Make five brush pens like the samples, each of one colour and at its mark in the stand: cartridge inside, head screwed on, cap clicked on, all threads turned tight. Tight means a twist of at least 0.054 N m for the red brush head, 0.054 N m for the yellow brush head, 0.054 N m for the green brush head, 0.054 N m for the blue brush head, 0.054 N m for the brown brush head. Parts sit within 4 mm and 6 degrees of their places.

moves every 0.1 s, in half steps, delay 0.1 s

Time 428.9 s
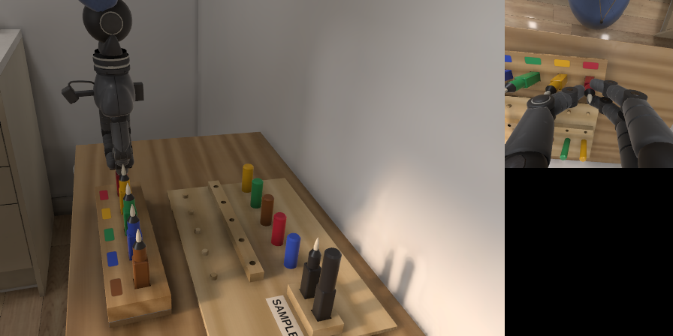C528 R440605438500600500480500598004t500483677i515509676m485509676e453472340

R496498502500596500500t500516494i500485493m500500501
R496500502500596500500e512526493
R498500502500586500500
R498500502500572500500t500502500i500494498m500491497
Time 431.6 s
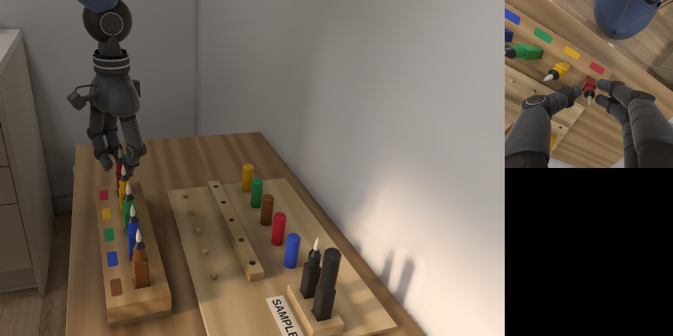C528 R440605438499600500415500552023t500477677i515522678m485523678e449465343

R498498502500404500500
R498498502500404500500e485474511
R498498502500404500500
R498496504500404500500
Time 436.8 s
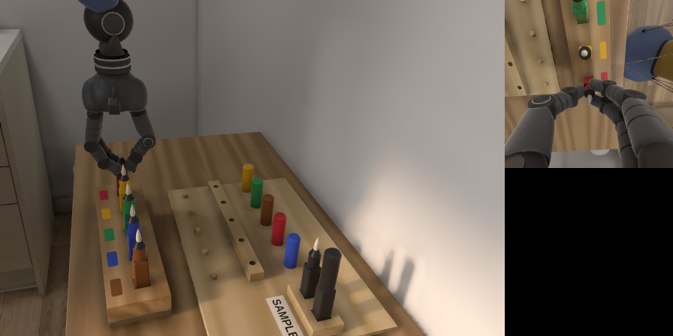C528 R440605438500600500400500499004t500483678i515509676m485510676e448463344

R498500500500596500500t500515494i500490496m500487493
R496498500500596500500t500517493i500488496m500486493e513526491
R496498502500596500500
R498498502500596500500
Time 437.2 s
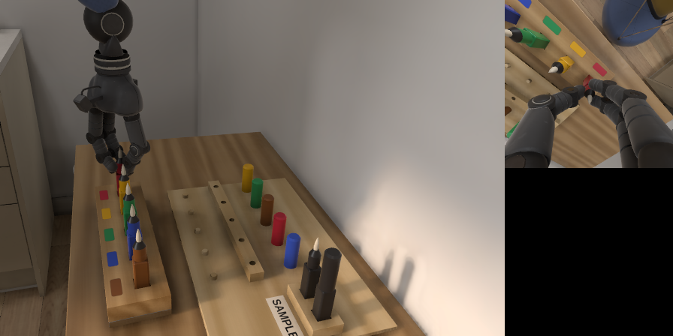C528 R440605438500600500419500559003t500484678i515508676m485509676e450467342

R498498502500596500500e512526495
R498500502500596500500
R496498502500596500500
R496498502500596500500e512526493
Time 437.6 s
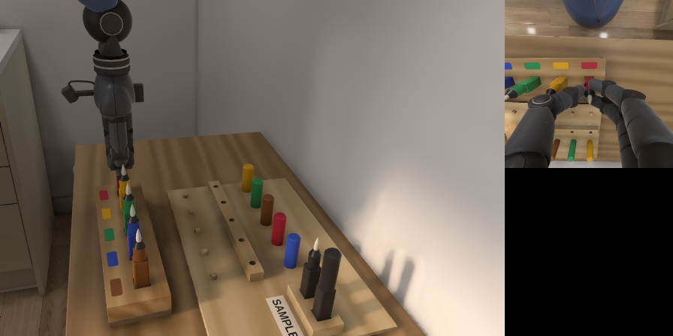C528 R440605438500600500489500599003t500483678i515508676m485509676e454474340

R498500502500594500500
R498498504500586500500e508520495
R498500502500574500500
R498498502500548500500
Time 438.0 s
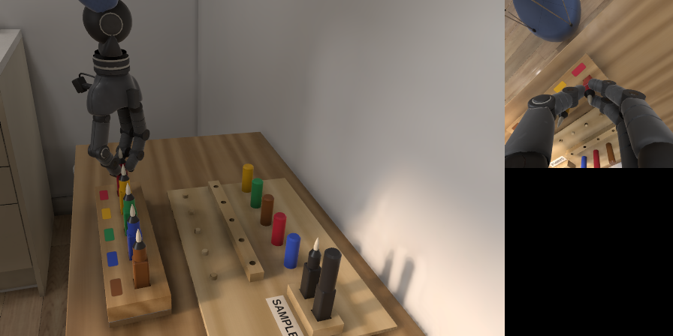C528 R440605438500600500554500584003t500483678i515508676m485509676e456478339

hold
Rt500504498i500497498m500495499
Rt500506498i500495497m500492499
Rt500508497i500494496m500491498
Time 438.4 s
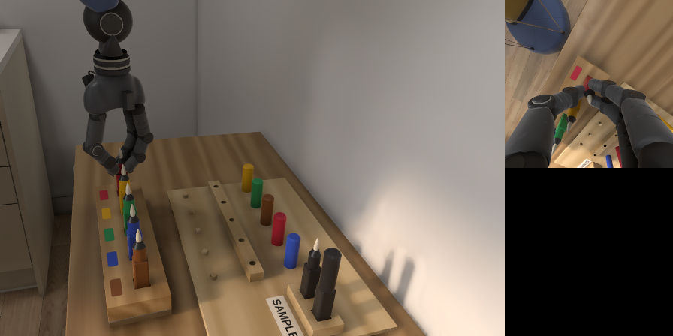C528 R440605438499600500565500576004t500483678i515508676m485510676e456479338

Rt500504499i500497499m500496499
Rt500501500i500500501m500501499
Rt500499500i500502501m500503499
Rt500498499i500503500m500503499
Rt500496499i500504500m500504499
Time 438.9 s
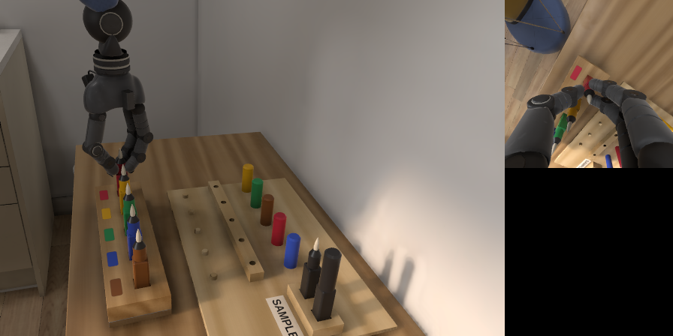C528 R440605438499600500565500576007t500481678i515510677m485511677e456479338

Rt500494499i500511500m500510500
R498498502500478500500t500496499i500513501m500512501
R498498502498446500500i500509502m500507502e496488506
R498498502500424498500i500503501
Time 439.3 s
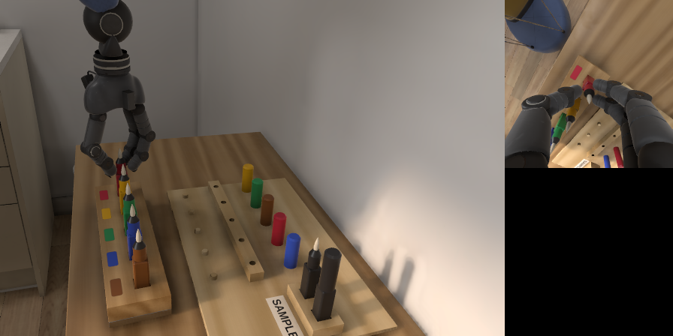C528 R440605438499600500555500583022t500476677i515521677m485521677e456477339

R498498502500412500500e492480504
R498498500500406500500t500501500
R498498502500404500500e490478505
R498498502500404500500
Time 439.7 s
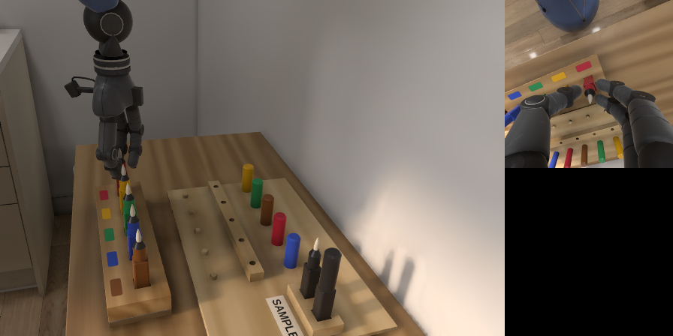C528 R440605438500600500491500600023t500476676i515522678m485522678e453472340

R498498502500406500500e490478507
R498498502500406500500
R500498502500406500500e488478507
R500498502500404500500
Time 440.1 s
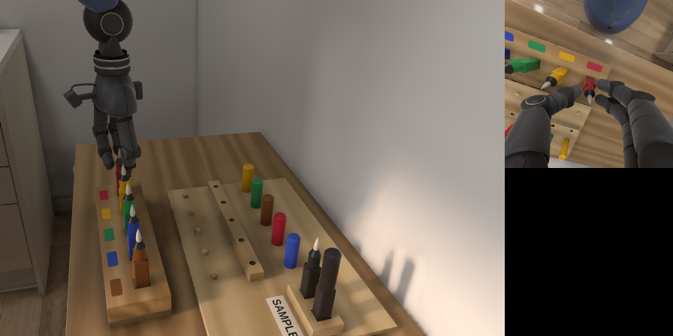C528 R440605438499600500433500575023t500477676i515522678m485522678e451468342

R498496502500404500500
R498498502500406500500e487478509
R498498502500406500500
R498496502500404498500
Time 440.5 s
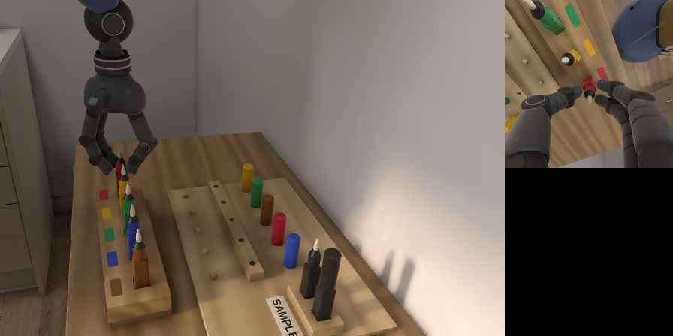C528 R440605438499600500400499503023t500477676i515522678m485522678e447462345

R498498502502404500500e487478509
R498498502500406500500
R498496502500406500500
R496498504500404500500e483478515
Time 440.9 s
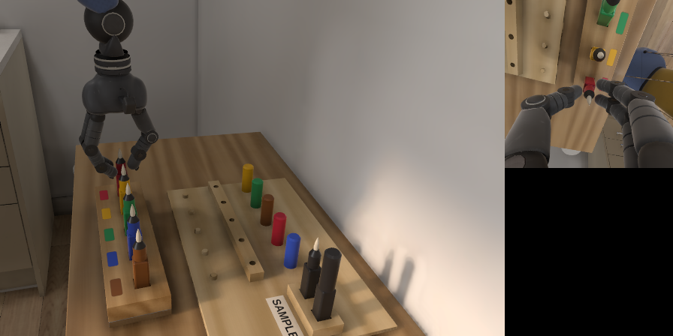C528 R440605438499600500424499435023t500477676i515522678m485522678e444457348

R498498502500404500500
R498498502500406500500
R498498502500406500500e483478513
R498496502502406500500
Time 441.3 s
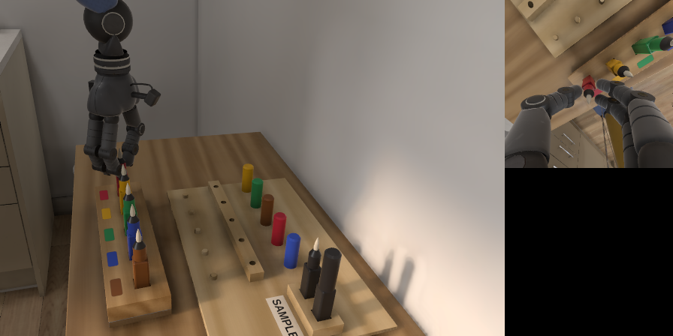C528 R440605438499600499486499401023t500477676i515522678m485522678e440451351

R496496502502406500500e481478515
R498498500500404500500
R498498502500404500500
R498498502500406500500e481480519
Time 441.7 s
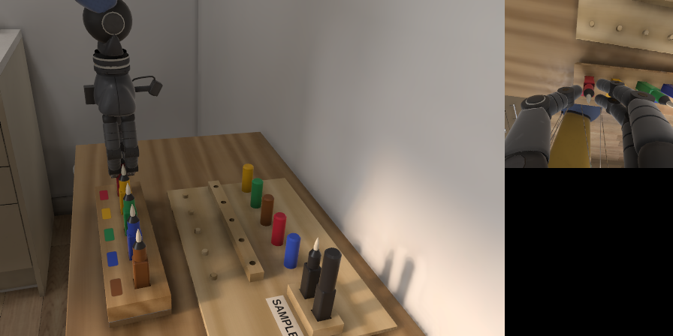C528 R439605438499600500556500417023t500477676i515522678m485522678e435446355

R498498502500410500500
R498498502500424500500
R498496502500446500500
R498498500500474500500
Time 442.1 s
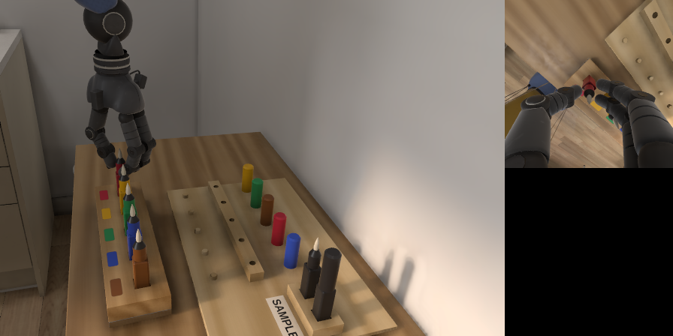C528 R440605438499600500594500465023t500477676i515522678m485522678e431442358

hold
hold
hold
Rt500509500i500490499m500490499
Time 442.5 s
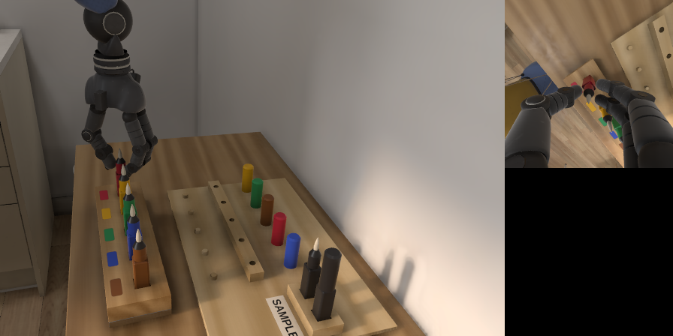C528 R440605438499600500596501471023t500477676i515522678m485522678e431442358

hold
Ri500490498m500489498
Rt500504500i500489497m500491498
Rt500505500i500489497m500489497
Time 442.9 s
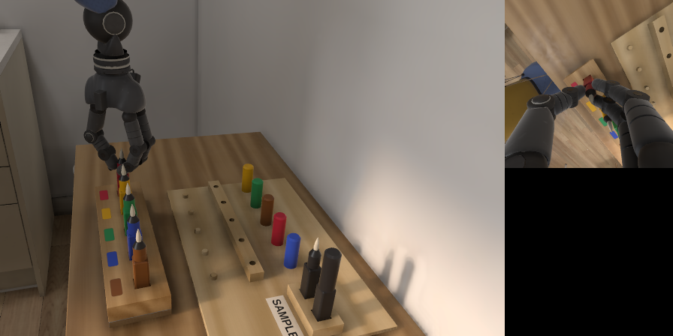C528 R440605438499600500596501471007t500483677i515514677m485513677e431442358

Rt500508499i500488497m500488497
Rt500512497i500488496m500488496
Rt500516494i500486494m500486494
Rt500519491i500485493m500486493
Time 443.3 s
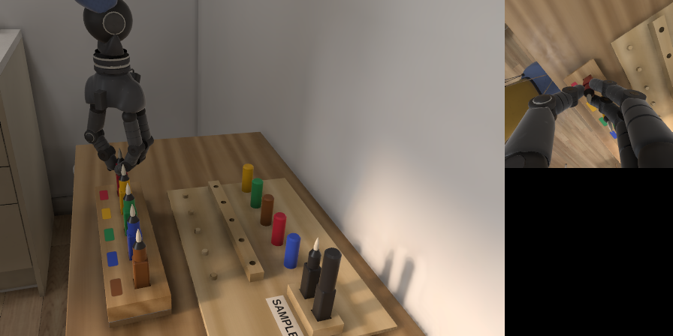C528 R439605438499600500596501471004t500482679i515509677m485508677e431442358

hold
hold
hold
hold
R498498502500530500500e506506498
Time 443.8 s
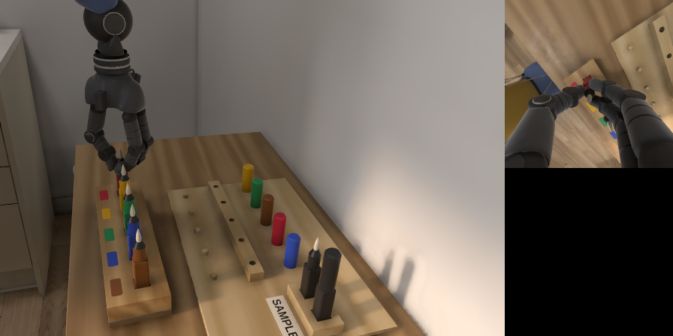C528 R440605438499600500596501471003t500483678i515509677m485508677e431442358

R498498502500564498500
R498498502500582498500
R498498502500592500500e523526481
R500498502500596500500
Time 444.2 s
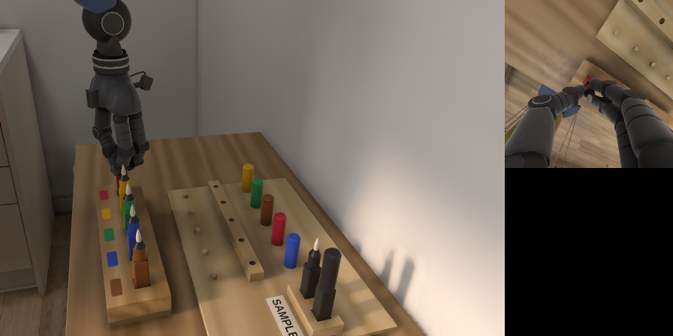C528 R439605438499600500564500423003t500483678i515509677m485508677e435445355

R498498504498598500500
R498498502498598500500e523528485
R498498502500598500500
R498498502500598500500e521526483
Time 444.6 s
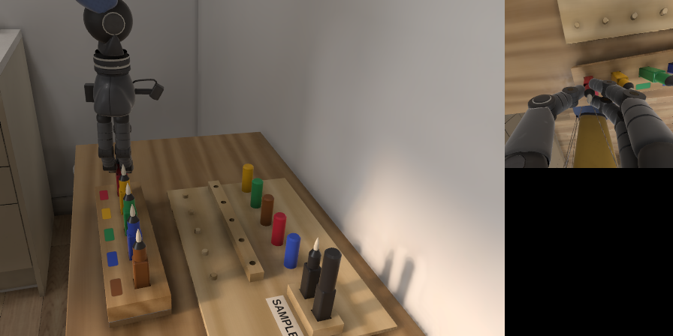C528 R440605438499600500504500400003t500483678i515509677m485508677e439450352

R498500500500598500500
R498498502498598500500
R498498502498598500500e519528487
R498498502500598500500
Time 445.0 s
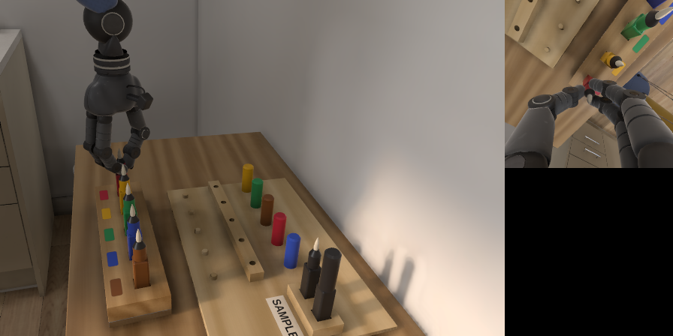C528 R440605438499600500428500430003t500483678i515509677m485508677e444457347

R498498500500598500500e517526487
R498498502500596500500
R498498502498598500500
R498500502498598500500e517528489
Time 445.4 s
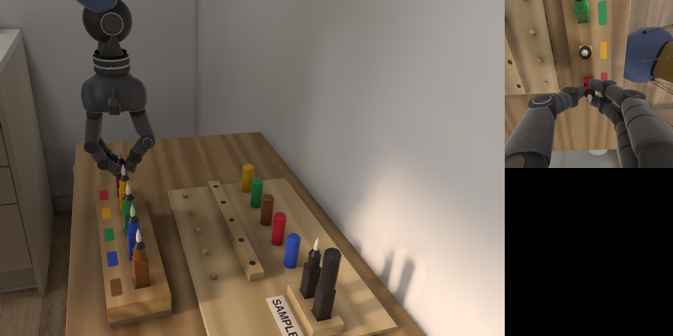C528 R440605438500600500400500498003t500483678i515509677m485508677e448463344

R498500502500588500500
R498498502500574500500e511520491
R496498502500548500500
R498498502500520500500
